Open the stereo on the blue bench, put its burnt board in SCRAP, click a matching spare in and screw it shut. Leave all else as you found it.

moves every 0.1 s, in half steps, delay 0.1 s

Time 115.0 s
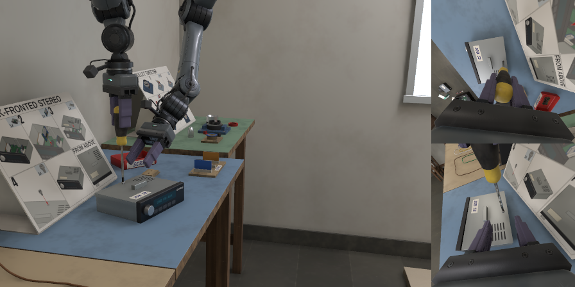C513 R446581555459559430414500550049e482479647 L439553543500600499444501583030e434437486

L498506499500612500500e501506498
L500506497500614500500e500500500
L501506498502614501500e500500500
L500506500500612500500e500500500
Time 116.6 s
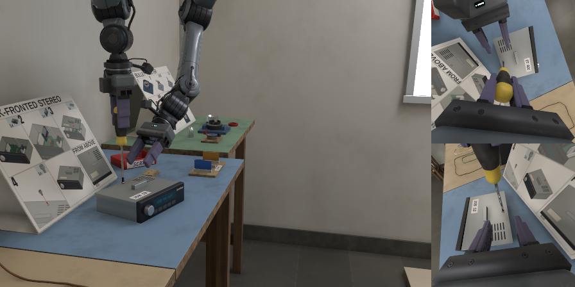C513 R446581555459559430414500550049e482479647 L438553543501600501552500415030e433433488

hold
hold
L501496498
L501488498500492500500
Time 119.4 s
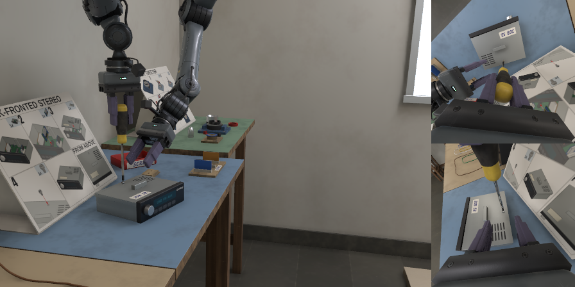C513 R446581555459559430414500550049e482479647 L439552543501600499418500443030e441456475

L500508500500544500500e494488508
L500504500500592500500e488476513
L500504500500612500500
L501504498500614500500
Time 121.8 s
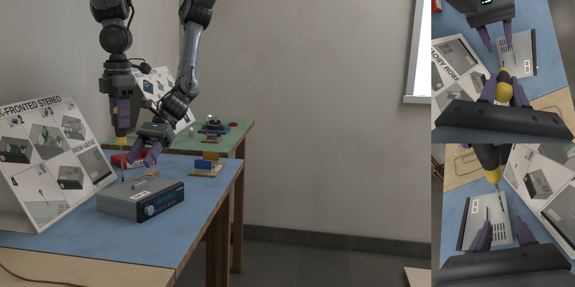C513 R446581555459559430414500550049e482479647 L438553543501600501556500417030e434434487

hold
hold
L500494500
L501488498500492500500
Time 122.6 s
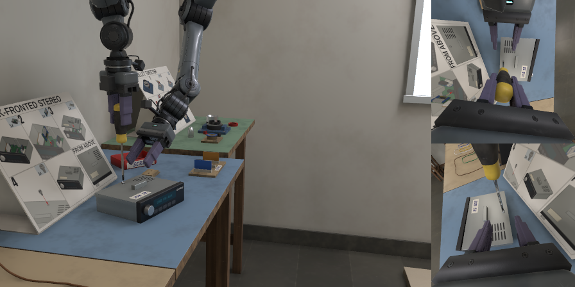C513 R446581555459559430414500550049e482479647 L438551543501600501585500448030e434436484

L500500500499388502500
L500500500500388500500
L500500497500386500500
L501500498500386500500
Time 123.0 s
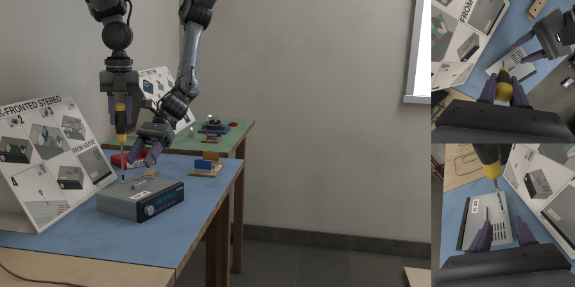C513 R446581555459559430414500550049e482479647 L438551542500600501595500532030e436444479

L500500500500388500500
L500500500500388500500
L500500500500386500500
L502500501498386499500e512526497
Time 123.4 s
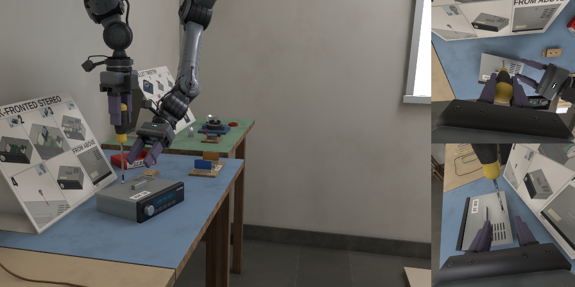C513 R446581555459559430414500550049e482479647 L438551542499600500536500593030e439452475

L502500501498388499500e504508505
L502500501499388502500e497494508
L500500500499388502500e498496506
L500500500500386500500e496496505
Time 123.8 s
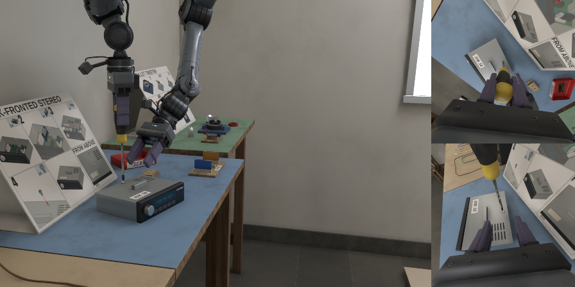C513 R446581555459559430414500550049e482479647 L439551542499600499452500588030e441455475

L500500500500386500500e498496503
L499498502500388500500e500502503
L500500503500388500500e500500503
L502500501500386500500e502504501
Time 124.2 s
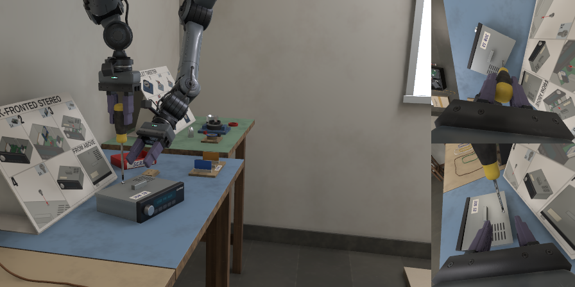C513 R446581555459559430414500550049e482479647 L438551543500600499402500519030e440455476

L500502500500386500500e500500500
L498504499500394500500
L497508500500436500500
L501514498500488500500e502504504
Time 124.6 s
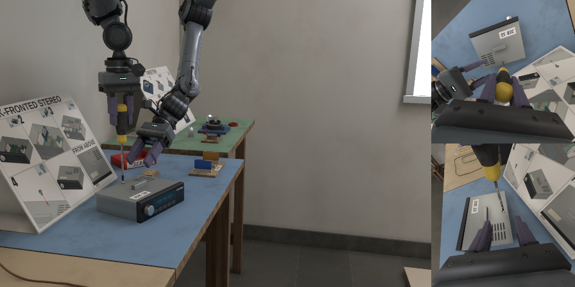C513 R446581555459559430414500550049e482479647 L438552543501600499418500443030e441456475

L502508501500546500500e492486507
L500504500500592500500e486474512
L500504500500610500500
L501504498500614500500
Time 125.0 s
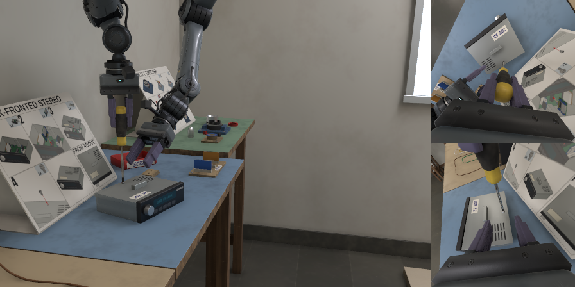C513 R446581555459559430414500550049e482479647 L438553543501600499402501483030e440454477

L501504498502614501500
L501504498500614500500
L503504500500616500500
L503504500500616500500
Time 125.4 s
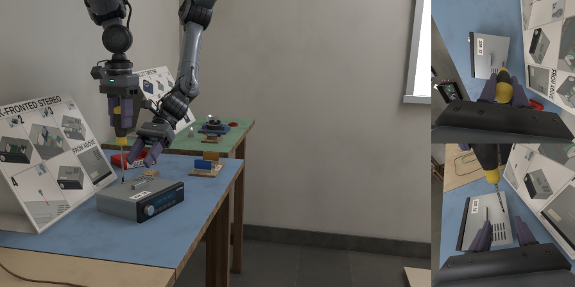C513 R446581555459559430414500550049e482479647 L438553543500600499423501564030e437447480

L501504498500614500500
L501504498500614500500
L501504498500616500500e491460528
L501504498500616500500e494470521
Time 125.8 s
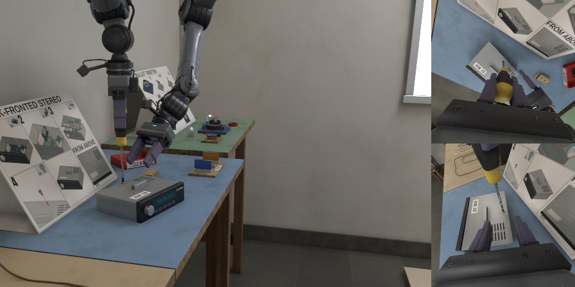C513 R446581555459559430414500550049e482479647 L438553542500600500500500600030e435440484

L500504500500614500500e497484510
L501504498500614500500e499494504
L500504500500616500500e500500500
L500504500500614500500e501506496
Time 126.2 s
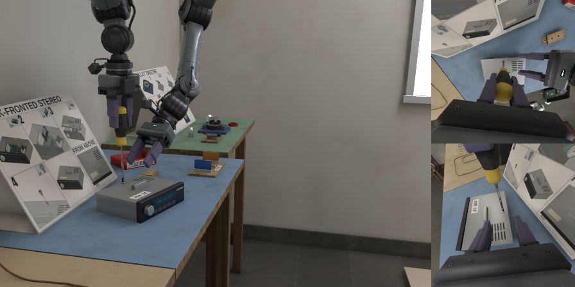C513 R446581555459559430414500550049e482479647 L438553542500600500577500564030e434435486

L500504500500614500500e501506496
L501504498500614500500e500500500
L500504500500616500500e501504498
L502504501500616500500e501504498
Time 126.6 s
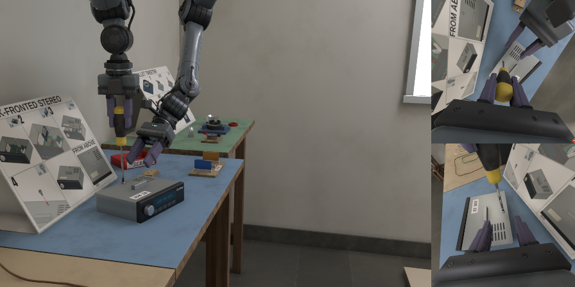C513 R446581555459559430414500550049e482479647 L438553543500600501598500482030e434435486

L502504501500614500500e500500503
L500504500500606500500
L501504498500566500500
L501504498500524500500
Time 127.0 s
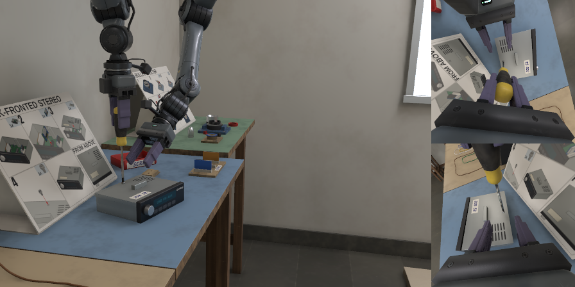C513 R446581555459559430414500550049e482479647 L438553543501600501555500417030e434434487

hold
hold
L500494500
L500488500500492500500
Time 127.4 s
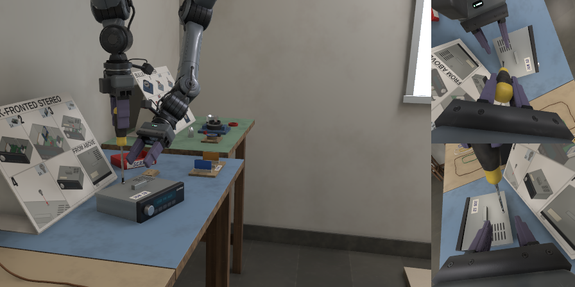C513 R446581555459559430414500550049e482479647 L438553543501600501551500414030e433433488

L500490500500452500500
L500496500500408500500
L501500498500390500500
L501500498500388500500
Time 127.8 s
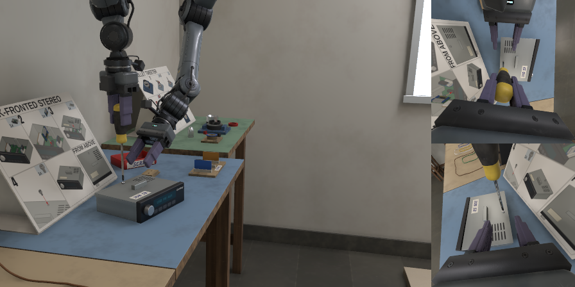C513 R446581555459559430414500550049e482479647 L438552543501600501585500448030e434436484

L500500500500386500500
L500500500498386499500
L500500500497388500500
L500500500499388502500
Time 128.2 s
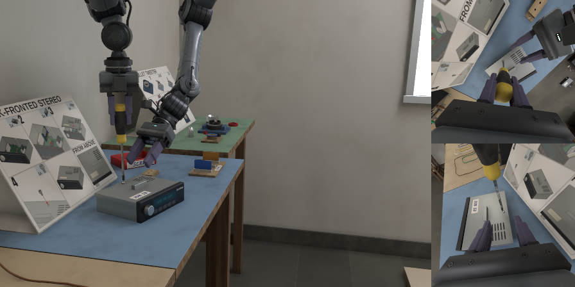C513 R446581555459559430414500550049e482479647 L438552542500600501595499532030e436444479

L500500500500386500500
L501500498500386500500
L502500501499388502500
L500500500499388502500
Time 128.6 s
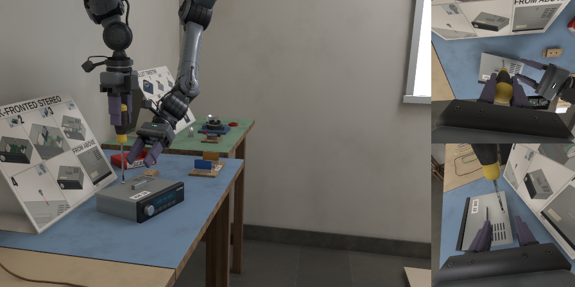C513 R446581555459559430414500550049e482479647 L438552542499600500536500593030e439453475

L500500500500388500500e504508501
L500500500500386500500e495492506
L499498502500386500500e497494508
L502500501500388500500e498496506
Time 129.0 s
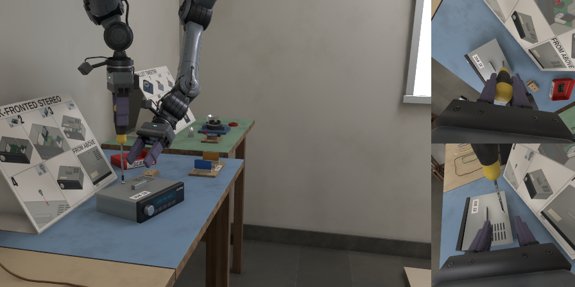C513 R446581555459559430414500550049e482479647 L438552542499600499451500587030e441455475

L502500501500388500500e499498504
L500500500500386500500e500502503
L500500500500386500500e499498502
L500500500500388500500e502502501
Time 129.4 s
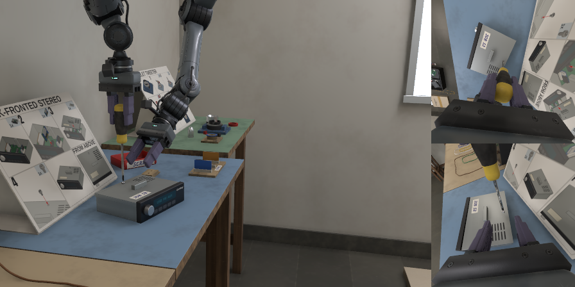C513 R446581555459559430414500550049e482479647 L439552543500600499402500519030e441455475

L499500502500388500500e502502501
L500504500500394500500e503508500
L500508500500434500500
L500512500500486500500
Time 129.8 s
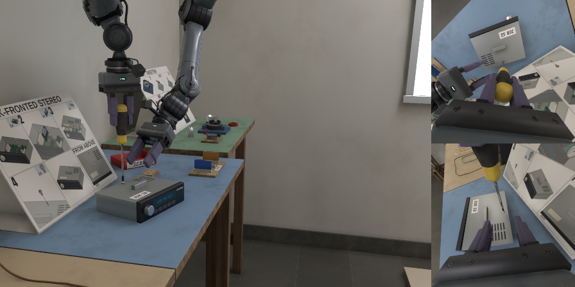C513 R446581555459559430414500550049e482479647 L439552543501600499418500443030e441456475

L500508500500546500500
L500504500500592500500
L501504498500610500500e485468514
L503504500500614500500
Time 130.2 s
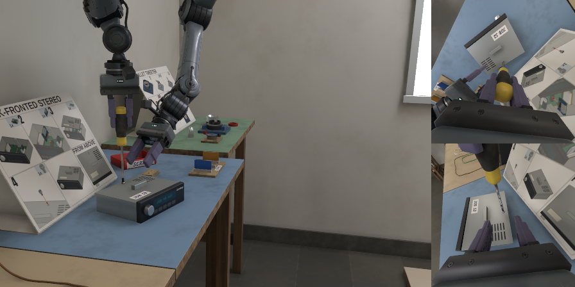C513 R446581555459559430414500550049e482479647 L438553543501600499402501482030e440455477

L503504500500616500500
L501504498500614500500
L501504498500614500500
L501504498500616500500
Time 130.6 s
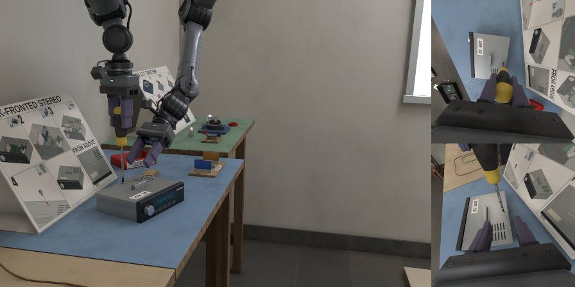C513 R446581555459559430414500550049e482479647 L438553543500600499423501564030e437447480

L501504498500614500500
L501504498500614500500
L503504500500614500500e491462528
L503504500500614500500e494472521
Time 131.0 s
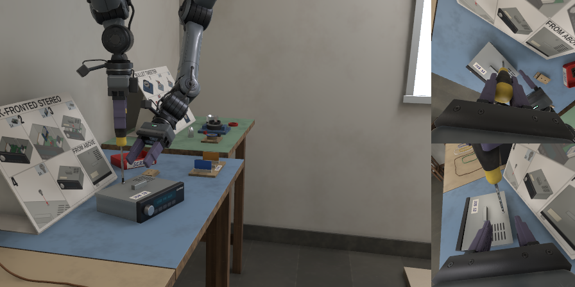C513 R446581555459559430414500550049e482479647 L438553542500600500500500600030e435440483

L501504498500616500500e497484510
L501504498500616500500e499494504
L500504500500614500500e500500500
L500504500500614500500e501506498
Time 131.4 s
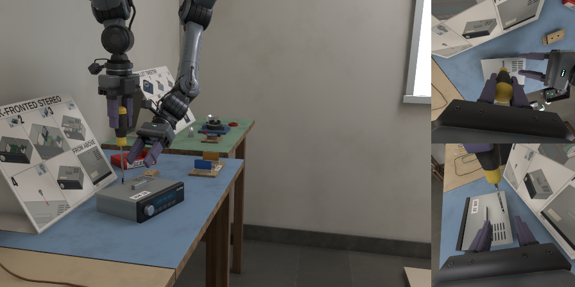C513 R446581555459559430414500550049e482479647 L438554542500600500577500564030e434435486

L500504500500616500500e500500500
L500504500500614500500e500500503
L502504501500614500500e501506498
L503504500500614500500e501506498
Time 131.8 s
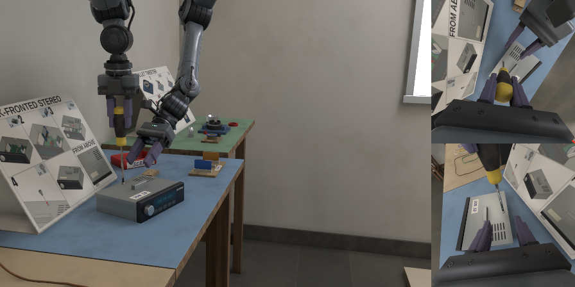C513 R446581555459559430414500550049e482479647 L438554543500600501598500482030e434435486

L501504498500614500500e501504498
L500504500500608500500
L500504500500566500500
L500504500500522500500
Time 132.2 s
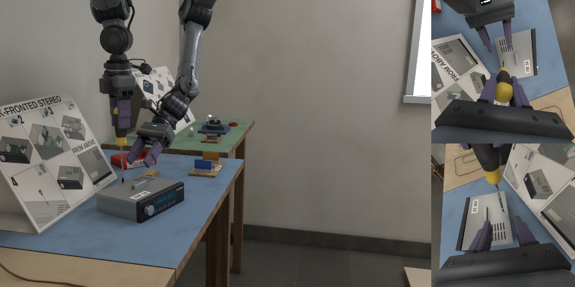C513 R446581555459559430414500550049e482479647 L438554543501600501555500417030e434434487

hold
hold
L501494498
L501488498500492500500
L500488500500452500500
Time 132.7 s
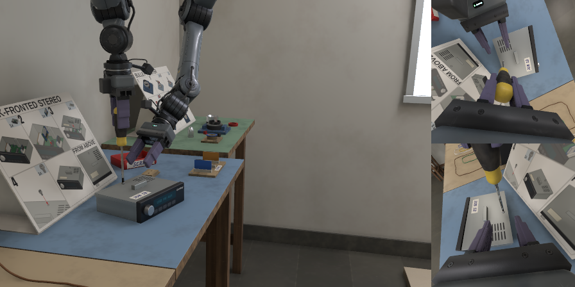C513 R446581555459559430414500550049e482479647 L438553543501600501552500414030e433433488

L500496500500410500500
L502500501498390499500
L500500500500386500500
L500500500499388502500
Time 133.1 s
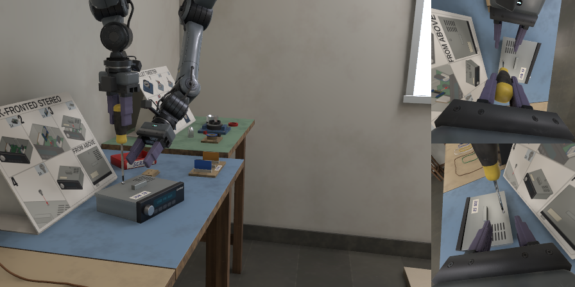C513 R446581555459559430414500550049e482479647 L438552543501600501590499457030e434438483

L501500498500388500500
L500500500500386500500
L500500497500386500500
L500500500500388500500
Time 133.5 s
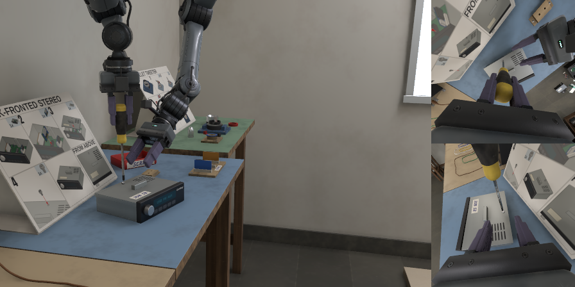C513 R446581555459559430414500550049e482479647 L438552543500600501591500542030e437447477

L502500501498388499500
L502500501497386500500
L501500498499388502500e512526497
L501500498500388500500e503508500
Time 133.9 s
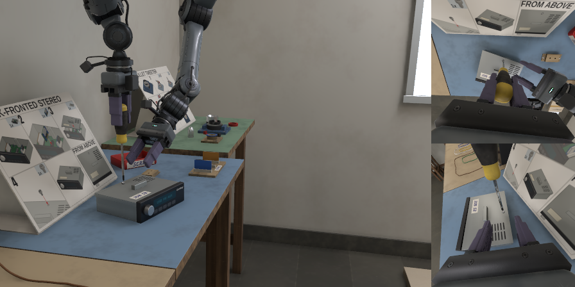C513 R446581555459559430414500550049e482479647 L438552543500600500526500597030e440455475

L500500500500386500500e498496503
L499500502500386500500e501500506
L500500503500388500500e498496506
L502500501500388500500e498496506
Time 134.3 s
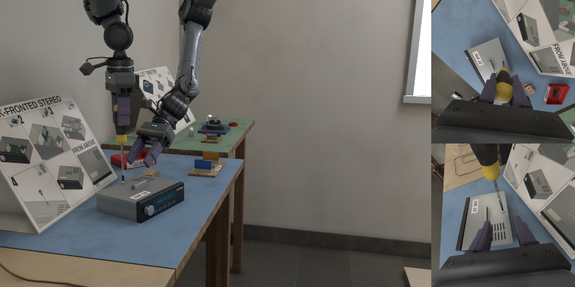C513 R446581555459559430414500550049e482479647 L438552542500600499442500582030e441456475

L500498500500386500500e499500504
L500500500498386499500e498498503
L500500500498388499500e500502503
L499500502500388500500e500500500
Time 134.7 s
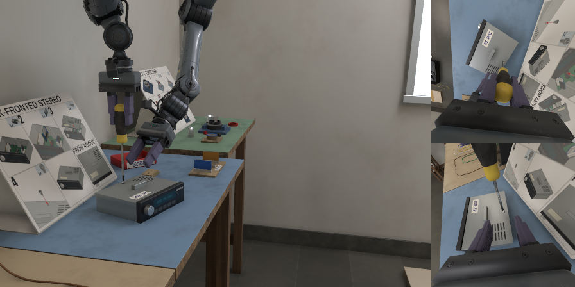C513 R446581555459559430414500550049e482479647 L439552542501600499400501508030e441455476

L500504500499394502500
L500510500500434500500e507512498
L500514500500484500500
L498508499500536500500
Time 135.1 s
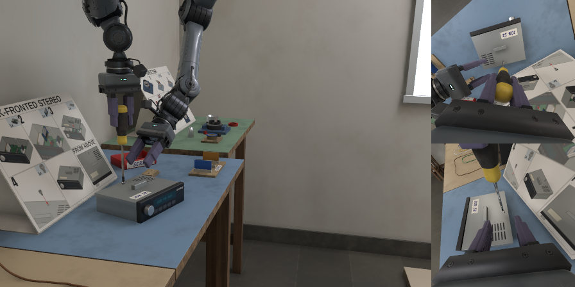C513 R446581555459559430414500550049e482479647 L439553543501600499419500441030e442457475

L501504498500574500500
L503504500500590500500
L503504500500592500500
L503504500500592500500e486470515
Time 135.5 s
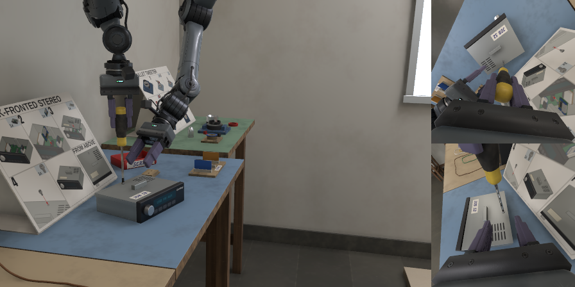C513 R446581555459559430414500550049e482479647 L438554543501600499402501482030e440454477

L501504498500594500500
L501504498500594500500e493482510
L503504500500586500500
L503504500500554500500
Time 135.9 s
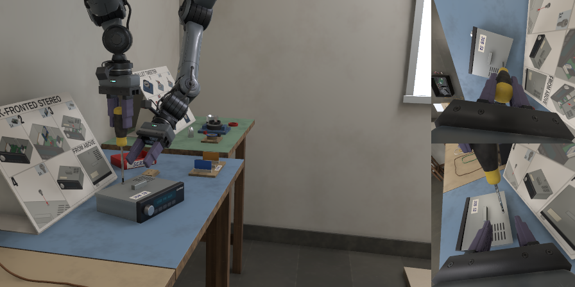C513 R446581555459559430414500550049e482479647 L438554543500600499414501550030e437448479

hold
hold
hold
L501504498500520500500
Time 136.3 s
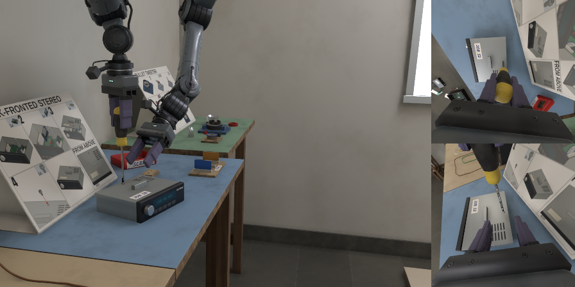C513 R446581555459559430414500550049e482479647 L438554543500600499428501569030e437447480

L502504501500540500500
L502504501500546500500
L502504501500546500500
L501504498500546500500
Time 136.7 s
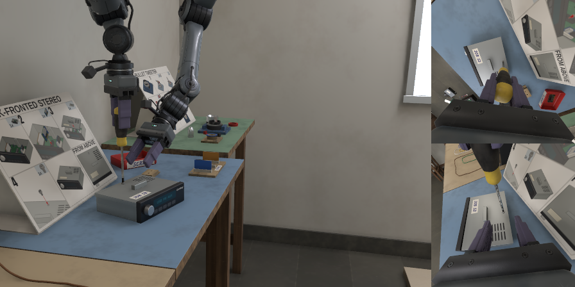C513 R446581555459559430414500550049e482479647 L438554543500600499446501584030e436445481

L501504498500544500500
L501504498500534500500
L503504500500522500500e497490508
L502504501500518500500
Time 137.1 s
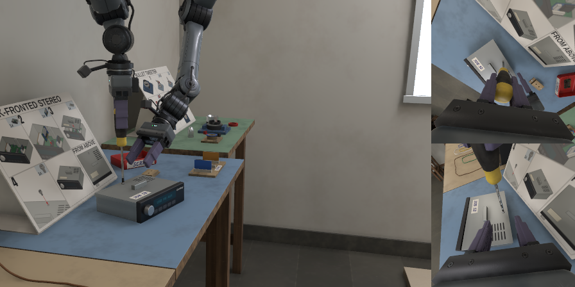C513 R446581555459559430414500550049e482479647 L438554542500600499473500596030e435442482

L502504501500518500500
L503504500500518500500
L501504498500518500500
L500504500500518500500
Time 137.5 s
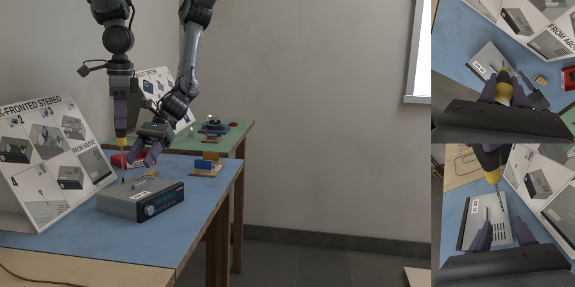C513 R446581555459559430414500550049e482479647 L438554543499600499485501599030e435440484

L500500500500500500500
hold
hold
hold
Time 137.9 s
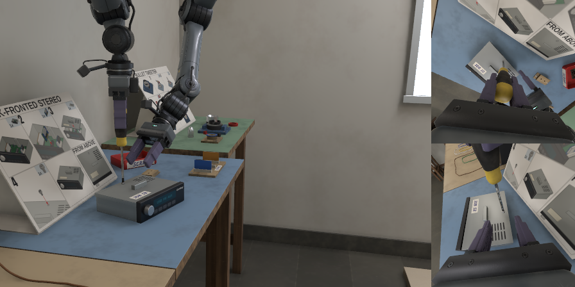C513 R446581555459559430414500550049e482479647 L438554542499600500488500599030e435440483

hold
L500500500500502500500
L500502500500512500500
L502504501500522500500
L503504500500526500500
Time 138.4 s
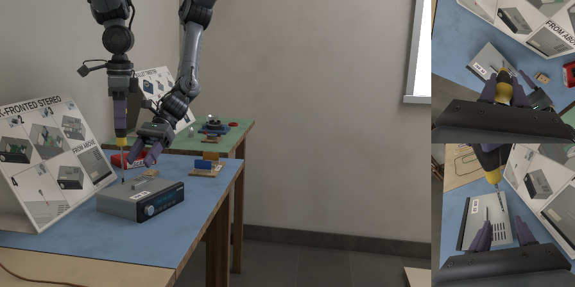C513 R446581555459559430414500550049e482479647 L438554542499600500492500600030e435440484

L503504500500528500500
L501504498500522500500
L500500500500490500500
hold
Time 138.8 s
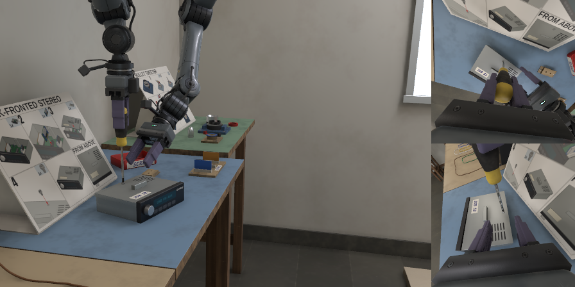C513 R446581555459559430414500550049e482479647 L438554543499600500508500600030e434438485

hold
hold
hold
L500498500500498500500
L502494501500496500500
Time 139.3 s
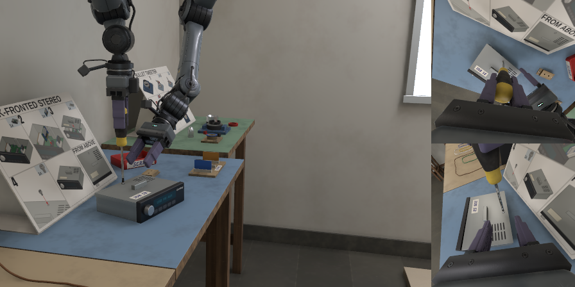C513 R446581555459559430414500550049e482479647 L438554542499600500501500600030e434439484

L502492501
L500490500
L498490499
L500490500
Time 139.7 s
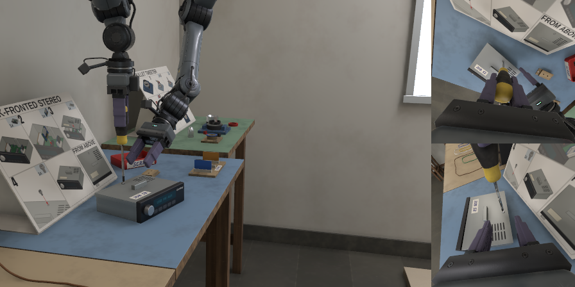C513 R446581555459559430414500550049e482479647 L439552543499600500499500600030e434438484

L500492500
hold
hold
hold
